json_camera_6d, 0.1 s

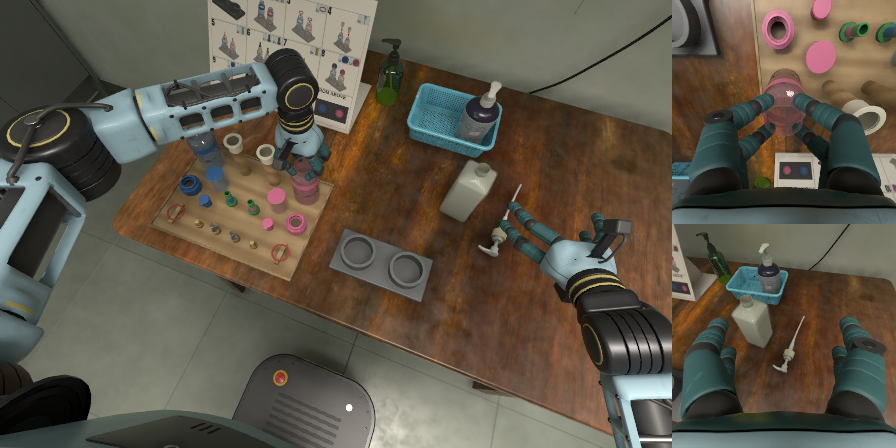R 351 -1 541, 13 -60 79, 99 14 -6, 112, tips 19 -66 131, 19 66 131, -19 66 131, -19 -66 131. L -67 -121 692, 0 41 91, -93 -34 15, 18, tips 19 17 130, 19 -18 131, -19 -18 131, -19 17 130. Base. Camera 711, 1 -41 -91
{"right": {"position": [0.351, -0.001, 0.541], "rotation": [0.078, -0.790, -0.608, 0.988, 0.141, -0.056], "gripper": 0.112, "thumb": [0.019, -0.066, 0.131], "index": [0.019, 0.066, 0.131], "middle": [-0.019, 0.066, 0.131], "ring": [-0.019, -0.066, 0.131]}, "left": {"position": [-0.067, -0.121, 0.692], "rotation": [-0.367, 0.846, -0.387, -0.930, -0.335, 0.150], "gripper": 0.018, "thumb": [0.019, 0.017, 0.130], "index": [0.019, -0.018, 0.131], "middle": [-0.019, -0.018, 0.131], "ring": [-0.019, 0.017, 0.130]}, "base": [0.000, 0.000, 0.000]}

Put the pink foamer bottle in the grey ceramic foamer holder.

{"right": {"position": [0.351, -0.001, 0.541], "rotation": [0.079, -0.790, -0.608, 0.988, 0.141, -0.055], "gripper": 0.112, "thumb": [0.019, -0.066, 0.131], "index": [0.019, 0.066, 0.131], "middle": [-0.019, 0.066, 0.131], "ring": [-0.019, -0.066, 0.131]}, "left": {"position": [-0.060, -0.127, 0.664], "rotation": [-0.355, 0.850, -0.389, -0.935, -0.324, 0.145], "gripper": 0.003, "thumb": [0.019, 0.005, 0.125], "index": [0.019, 0.003, 0.122], "middle": [-0.019, 0.003, 0.122], "ring": [-0.019, -0.002, 0.122]}, "base": [0.000, 0.000, 0.000]}
